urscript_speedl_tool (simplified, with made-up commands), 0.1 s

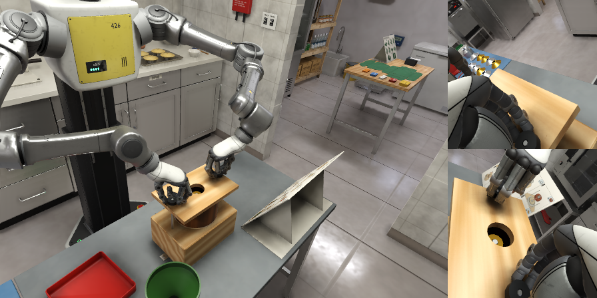R -95 612 622, -1 100 -1, 99 1 17, 23, tips 15 31 134, 26 71 135, 6 71 135, -11 44 65. L 45 611 768, 1 100 1, 92 -1 40, 23, tips 15 -31 134, 26 -71 135, 6 -70 135, -11 -44 65. Base. Camera 865, 6 56 83, 100 -10 0

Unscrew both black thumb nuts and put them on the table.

right: speedl(in_tool([-0.001, -0.002, 0.004, 0.02, 0.00, -1.74]), a=5)
right: rq_move(235)
right: set_thumb([0.000, 0.000, 0.000])
right: set_index([0.000, 0.000, 0.000])
right: set_middle([0.000, 0.000, 0.000])
right: set_ring([0.000, 0.001, -0.009])
left: speedl(in_tool([0.000, 0.000, 0.000, -0.02, 0.00, -1.76]), a=5)
left: rq_move(234)
left: set_thumb([0.000, 0.000, 0.000])
left: set_index([0.000, 0.000, 0.000])
left: set_middle([0.000, 0.000, 0.000])
left: set_ring([0.000, -0.005, -0.009])
set_base([0.000, 0.000, 0.00])
